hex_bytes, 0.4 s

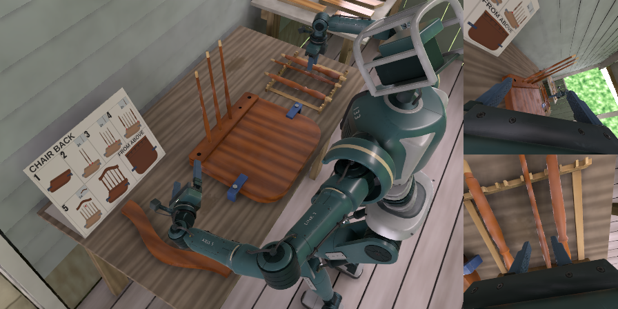R 360 1128 1417, -1 100 0, 53 0 85, 40. L -126 1005 731, -2 8 100, 57 -82 8, 110. Base. Camera 1951, 1 78 63, 100 -1 0

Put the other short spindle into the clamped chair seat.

7FE8098A1800800800A21800800800800800800000800800800
